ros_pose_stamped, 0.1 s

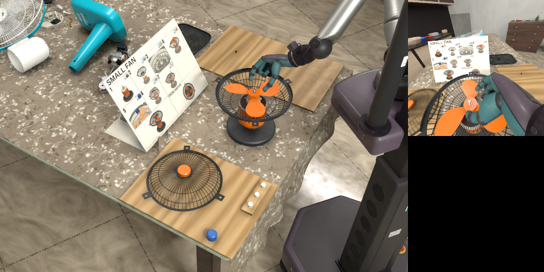R 342 319 217, -20 62 -76, 95 31 0, 35, tips 15 12 124, 15 81 126, 6 43 73, -10 40 63, -22 40 57. Base. Camera -839 946 1391, 64 -23 -74, -35 -94 -1
pose: {position: {x: 0.3416, y: 0.3192, z: 0.2173}, orientation: {x: -0.549, y: -0.760, z: -0.206, w: 0.281}}
gripper: {position: 0.0347}
thumb: {thumb_x: 0.0148, thumb_y: 0.0123, thumb_z: 0.1244}
index: {index_x: 0.0148, index_y: 0.0807, index_z: 0.1256}
middle: {middle_x: 0.0064, middle_y: 0.0435, middle_z: 0.0734}
ring: {ring_x: -0.0100, ring_y: 0.0403, ring_z: 0.0628}
little: {little_x: -0.0217, little_y: 0.0397, little_z: 0.0566}
base: {forward: 0.0000, left: 0.0000, turn_left: 0.000}

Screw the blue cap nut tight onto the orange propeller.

pose: {position: {x: 0.3448, y: 0.3086, z: 0.2422}, orientation: {x: -0.549, y: -0.760, z: -0.205, w: 0.281}}
gripper: {position: 0.0351}
thumb: {thumb_x: 0.0151, thumb_y: 0.0116, thumb_z: 0.1244}
index: {index_x: 0.0148, index_y: 0.0806, index_z: 0.1257}
middle: {middle_x: 0.0065, middle_y: 0.0433, middle_z: 0.0738}
ring: {ring_x: -0.0100, ring_y: 0.0403, ring_z: 0.0643}
little: {little_x: -0.0214, little_y: 0.0399, little_z: 0.0573}
